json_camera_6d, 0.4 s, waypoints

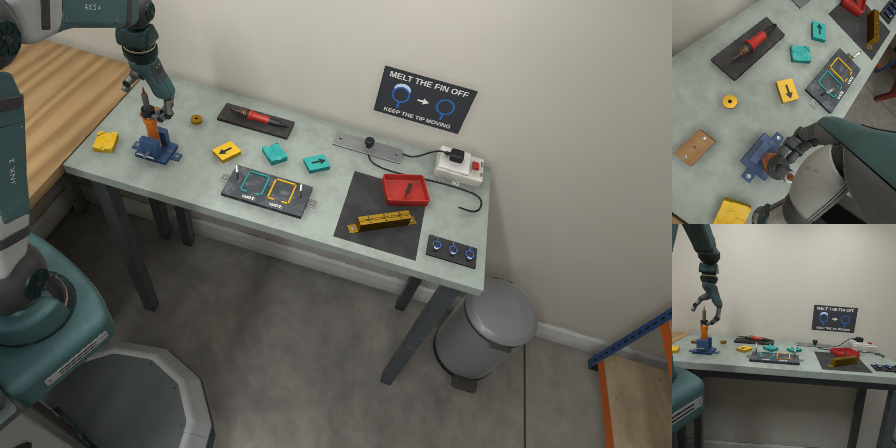R -433 -276 1022, -69 29 67, 67 61 42, 67, tips 15 6 124, 24 88 125, 7 87 126. Base. Camera 860, 14 -60 -79
{"arm": {"position": [-0.433, -0.276, 1.022], "rotation": [0.280, -0.738, 0.614, 0.672, 0.607, 0.424], "gripper": 0.067, "thumb": [0.015, 0.006, 0.124], "index": [0.024, 0.088, 0.125], "middle": [0.007, 0.087, 0.126]}, "base": [0.000, 0.000, 0.000]}

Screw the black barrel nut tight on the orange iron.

{"arm": {"position": [-0.433, -0.271, 1.018], "rotation": [-0.597, -0.686, 0.416, 0.546, 0.033, 0.837], "gripper": 0.067, "thumb": [0.015, 0.006, 0.124], "index": [0.024, 0.088, 0.125], "middle": [0.007, 0.088, 0.126]}, "base": [0.000, 0.000, 0.001]}
